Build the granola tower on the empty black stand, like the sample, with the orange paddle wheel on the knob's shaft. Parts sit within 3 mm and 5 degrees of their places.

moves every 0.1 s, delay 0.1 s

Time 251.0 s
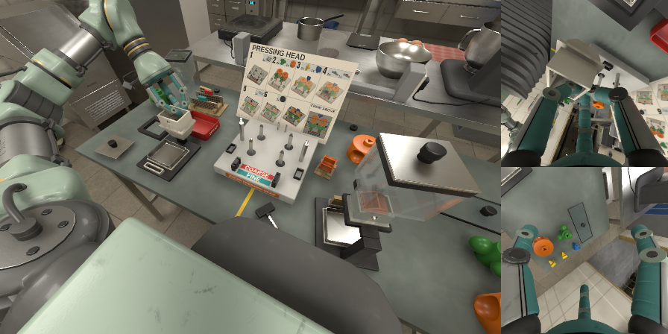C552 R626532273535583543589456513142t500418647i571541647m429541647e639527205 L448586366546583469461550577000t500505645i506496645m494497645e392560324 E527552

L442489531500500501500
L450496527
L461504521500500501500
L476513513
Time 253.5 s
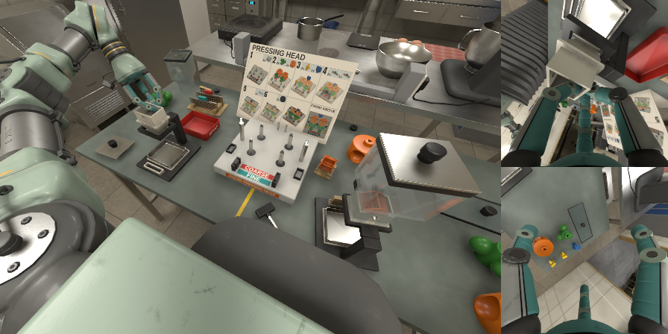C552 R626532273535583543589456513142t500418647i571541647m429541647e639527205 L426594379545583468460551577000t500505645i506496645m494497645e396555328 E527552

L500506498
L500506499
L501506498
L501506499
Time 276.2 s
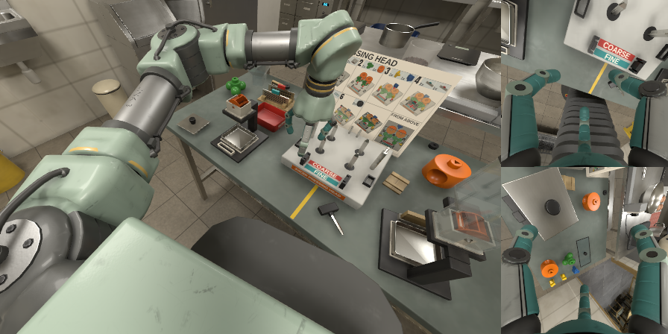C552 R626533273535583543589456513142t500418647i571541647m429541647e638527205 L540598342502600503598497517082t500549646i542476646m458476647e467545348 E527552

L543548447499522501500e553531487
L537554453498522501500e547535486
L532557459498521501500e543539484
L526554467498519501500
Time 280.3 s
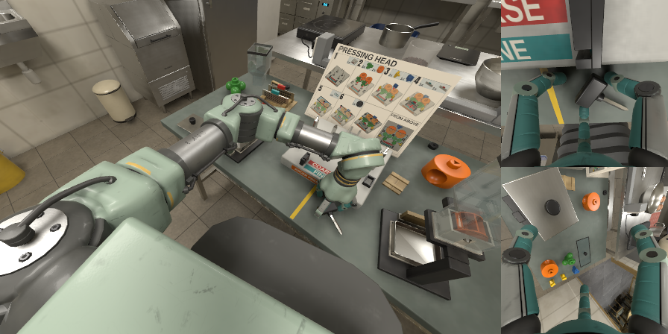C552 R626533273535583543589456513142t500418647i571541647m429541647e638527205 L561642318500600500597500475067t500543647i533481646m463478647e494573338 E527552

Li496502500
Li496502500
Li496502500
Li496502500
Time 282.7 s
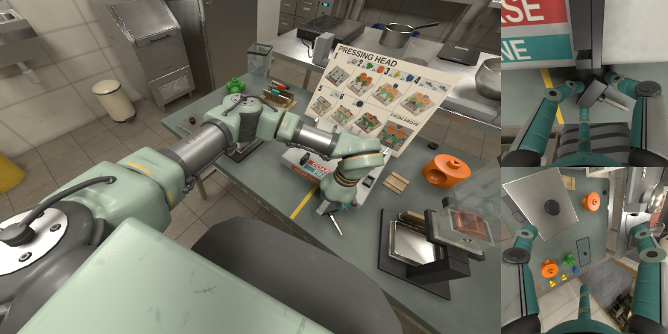C552 R626533273535583543589456513142t500418647i571541647m429541647e638527205 L561642318500600500597500475047t500543647i507496647m462478647e494573338 E527552

Lt500478494i478513481m527516491
Lt500471490i471517473m535520485
Li473516475m533520485
Li474515477
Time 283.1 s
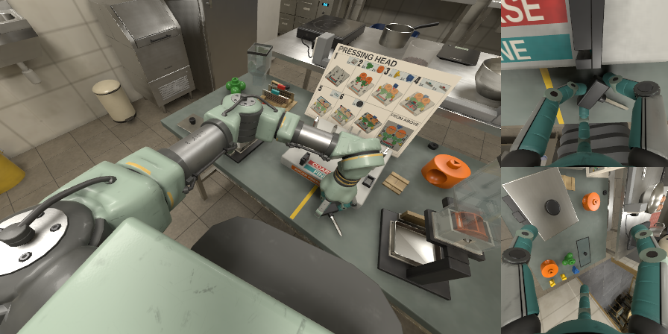C552 R626533273535583543589456513142t500418647i571541647m429541647e638527205 L561642318500600500597500475040t500539646i504498644m466479646e494573338 E527552

L499496500
L499491500m532521485
L499483500i475515477
L499475499
L499472499
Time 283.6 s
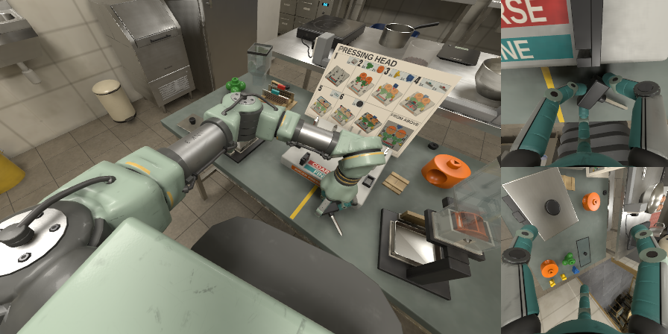C552 R626533273535583543589456513142t500418647i571541647m429541647e638527205 L561640318500600500597500475040t500539646i503498644m466479646e494572338 E527552

L499472499
L498478500
L499485500i475514478
hold
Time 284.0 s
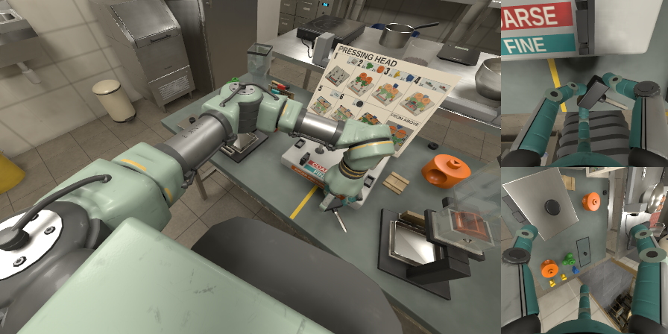C552 R626533273535583543589456513142t500418647i571541647m429541647e638527205 L561632318500600500597500475040t500539646i503498644m466479646e494567339 E527552

hold
hold
hold
L489493503500494499500i476514479m532522485
L479487508500486499500e481500509
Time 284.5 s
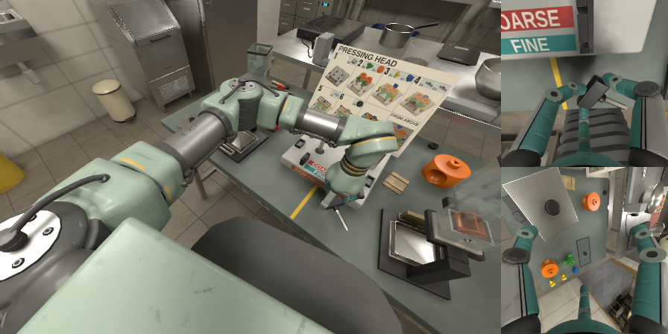C552 R626533273535583543589456513142t500418647i571541647m429541647e638527205 L561631318500600500597500475040t500539646i503498644m466479646e494565339 E527552

L465479516501477499500e466498515
L456473521501470499500e455495518
L447470525501465499500
L443469527500461498500
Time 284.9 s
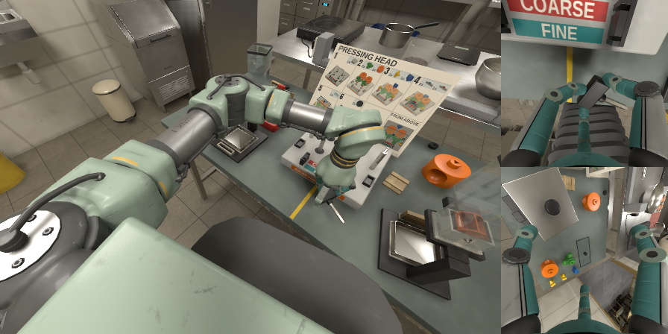C552 R626533273535583543589456513142t500418647i571541647m429541647e638527205 L553626322501600501600499494040t500539646i503498644m466479646e485565343 E527552

L440470528500460498500
L439472529500459498500i476514480m531523484
L438474529500460499500
L438476530500460499500
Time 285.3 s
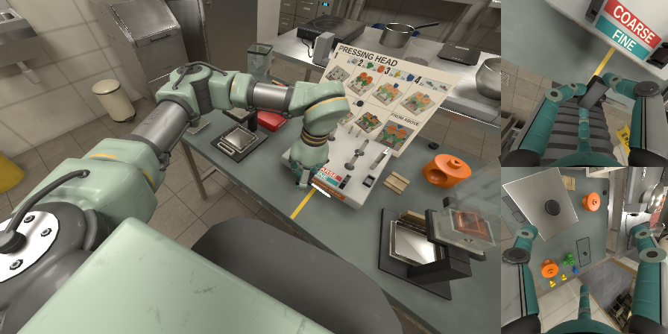C552 R626532273535583543589456513142t500418647i571541647m429541647e638527205 L535616330503600502593497536040t500539646i503498644m465479646e466562348 E527552

L437478530500460499500i477513481
L437479530500460498500
L436480530500460498500
L436481530499460498500
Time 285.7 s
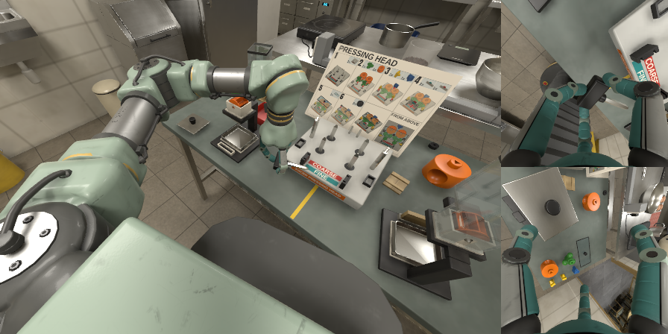C552 R626532273535583543589456513142t500418647i571541647m429541647e638527205 L516610340503600503569495572040t500539646i503498644m465479646e445559348 E527552

L436481530499460498500
L436481530499460498500
L437481530499460497500e445499480
L437481530499460497500
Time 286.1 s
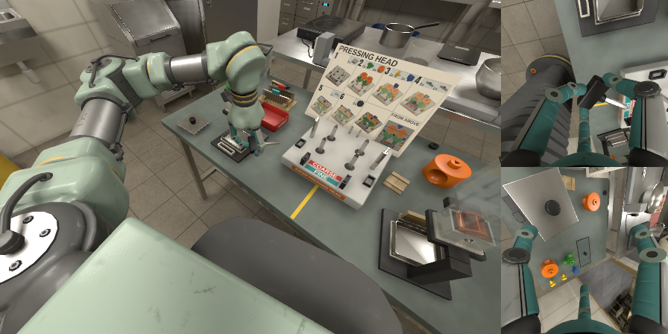C552 R626532273535583543589456513142t500418647i571541647m429541647e638527205 L497604350504600504532495595040t500539646i503498644m465479646e425558344 E527552

L438481529499460497500i478513482
L440482529499462498500
L449488528500468498500
L461497527500475499500
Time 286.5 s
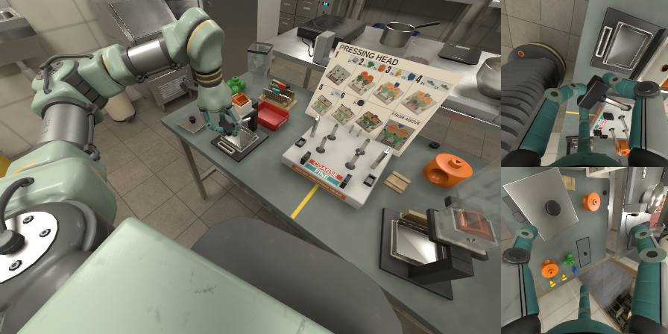C552 R626531273535583543589456513142t500418647i571541647m429541647e638527205 L477597359506600505489496599040t500539646i503498644m465479646e409556337 E527552

L478507523500484499500
L492512517
L500511510
hold
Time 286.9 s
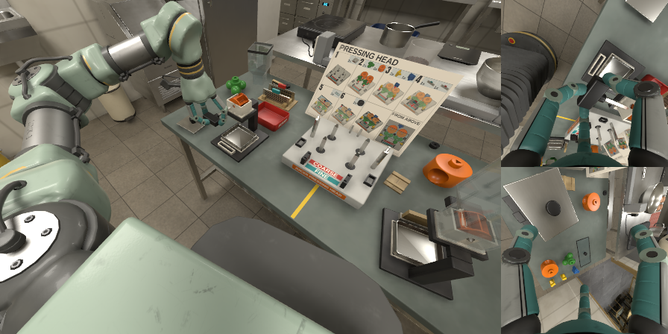C552 R626531273535583543589456513142t500418647i571541647m429541647e638527205 L468598367506600505467497594040t500539646i503498644m465479646e403557333 E527552

Li478512483
L500499499
hold
hold
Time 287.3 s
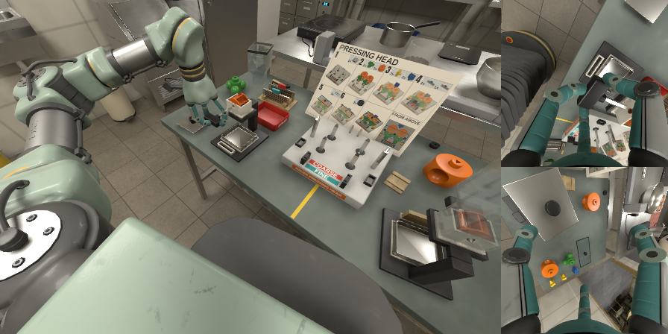C552 R626531273535583543589456513142t500418647i571541647m429541647e638527205 L468600369506600506466497594040t500539646i503498645m465479646e404558334 E527552

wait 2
L501499499
hold
Li479512483m531523483
hold
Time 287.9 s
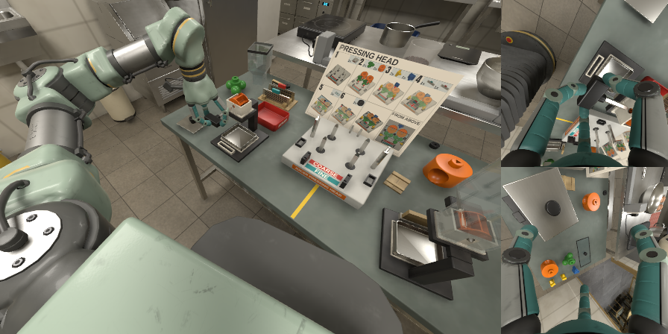C552 R626531273535583543589456513142t500418647i571541647m429541647e638527205 L469600369506600506467497594040t500539646i503498645m465479646e404558334 E527552

hold
L501498499500501501500
L502496500500501502500
L503496502
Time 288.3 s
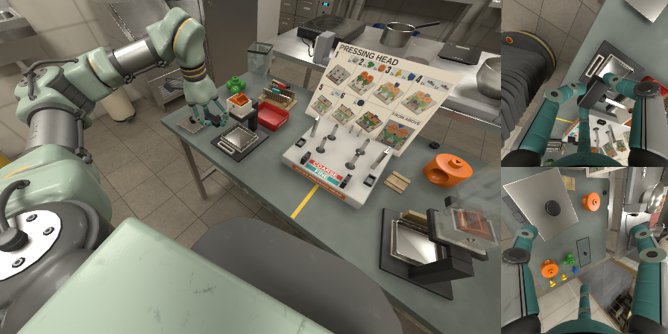C552 R626531273535583543589456513142t500418647i571541647m429541647e638527205 L469600369506600506467497594040t500539646i503498645m465479646e404558334 E527552

L504496504501501502500t500473490i479512484
L505497505
L505498505
L505499504500500500500
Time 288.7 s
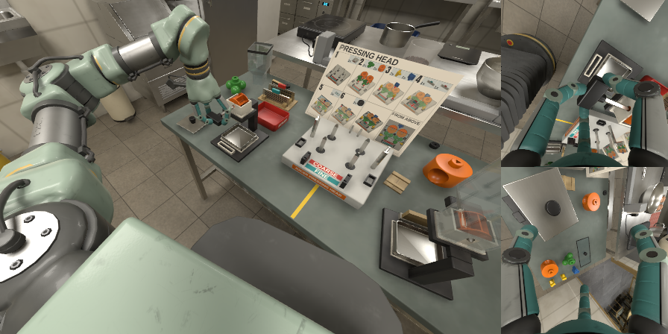C552 R626531273535583543589456513142t500418647i571541647m429541647e638527205 L470599370504600506468495595040t500539646i504498645m465479646e406557335 E527552

L505499505
L505499505
L505498505
L505498505
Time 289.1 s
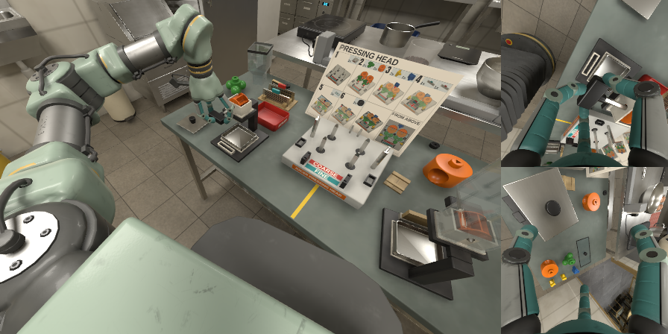C552 R626531273535583543589456513142t500418647i571541647m429541647e638527205 L472600372504600506468496595040t500539646i504498645m466479646e408557337 E527552

L505498505
L505498505i480511485m531524484
L505498505
L505498505500500499500
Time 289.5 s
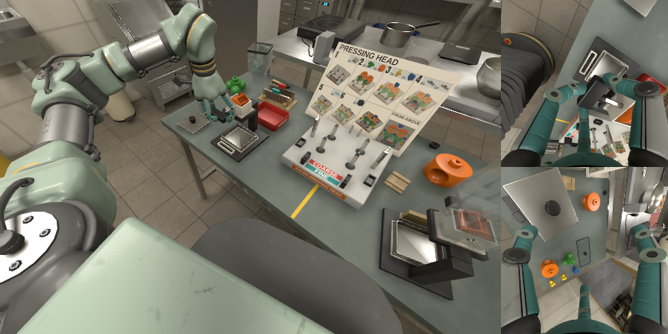C552 R626531273535583543589456513142t500418647i571541647m429541647e638527205 L473600374504600506468496595040t500539646i504498645m465479646e410557338 E527552

L505498505
L505498505
L505498505500500499500
L505498505
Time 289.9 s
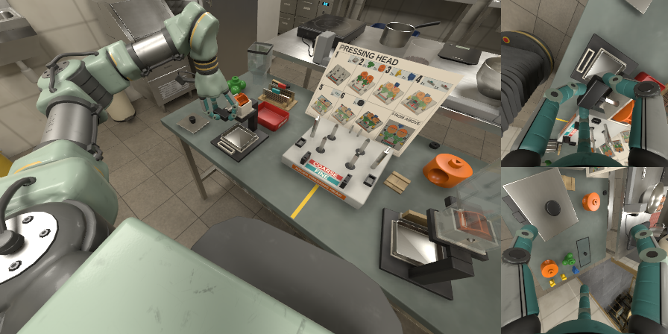C552 R626531273535583543589456513142t500418647i571541647m429541647e638527205 L475599376504600505468496595040t500539646i504498645m465479646e412557339 E527552

L505498505
L505498505
L505498505
L505498505
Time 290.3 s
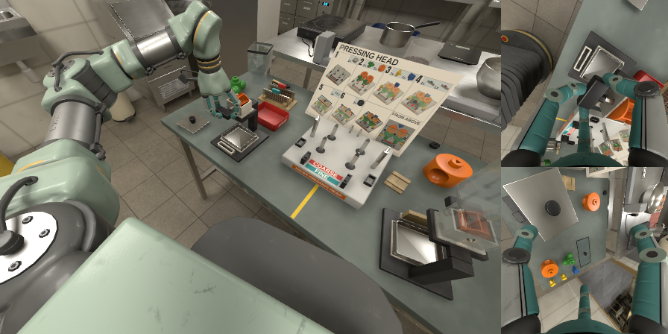C552 R626531273535583543589456513142t500418647i571541647m429541647e638527205 L477599378505600505468497595040t500539646i504498645m465479646e414556340 E527552

L504498505
L505498505
L505498504
L505498504i481511486m530525483
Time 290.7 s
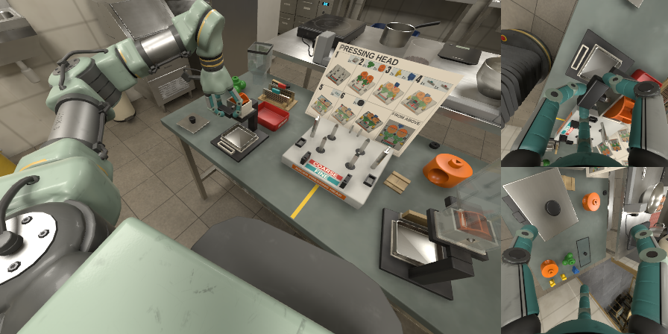C552 R626531273535583543589456513142t500418647i571541647m429541647e638527205 L478599379505600505468497595040t500539646i504498645m465479646e416556341 E527552

L504498504
L503498503
hold
hold
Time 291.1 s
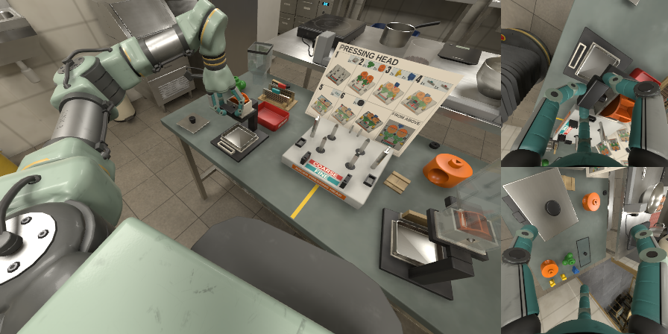C552 R626531273535583543589456513142t500418647i571541647m429541647e638527205 L480599381505600505468497595040t500539646i504498645m465479646e418556341 E527552

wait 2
L499498499500500500500t500486496i490506494m517513494
Lt500499500i499500500m501500500
L499497499t500501500i501499500m499499500
Lt500502500i502499500m498499500
L500496499t500503500i503498500m498499500
L500496498t500508500i512494500m494497500
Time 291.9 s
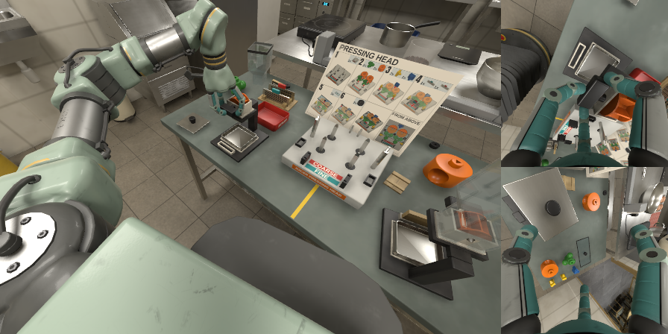C552 R626531273535583543589456513142t500418647i571541647m429541647e638527205 L480599381505600505468497595045t500542646i505497645m463477646e419556342 E527552

L499490498t500515500i524486501m488494500
L497483496t500510500i530483501m491496500
L493474492t500503500i527485501m496499500
L490469488t500496500m502502500
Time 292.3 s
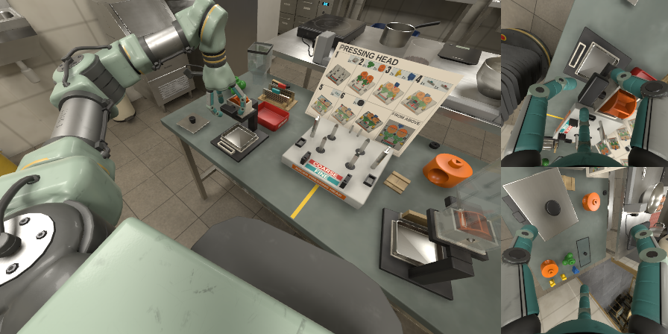C552 R626531273535583543589456513142t500418647i571541647m429541647e638527205 L480597381505600505468497595074t500554646i524486646m454473646e418555342 E527552

L487469485t500494500m505503500
L486472484
L489481488
Li501499500
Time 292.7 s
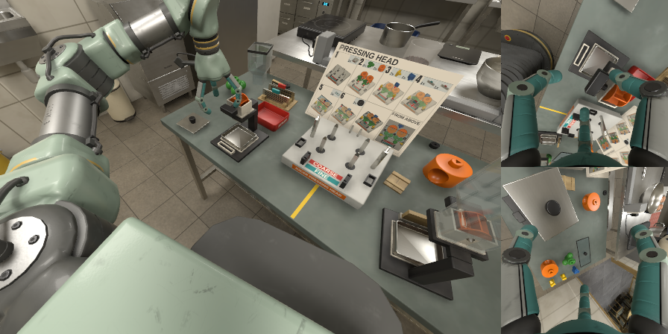C552 R626531273535583543589456513142t500418647i571541647m429541647e638527205 L476588377505600505468496595081t500549646i540477647m457475646e415550340 E527552

hold
hold
hold
hold
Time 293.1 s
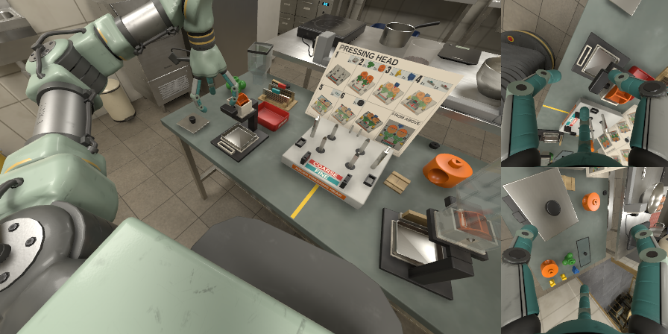C552 R626531273535583543589456513142t500418647i571541647m429541647e638527205 L475586376505600505468497595080t500548646i541476646m458476646e414548339 E527552

B500501499
B499504497
B497508494
B495512490
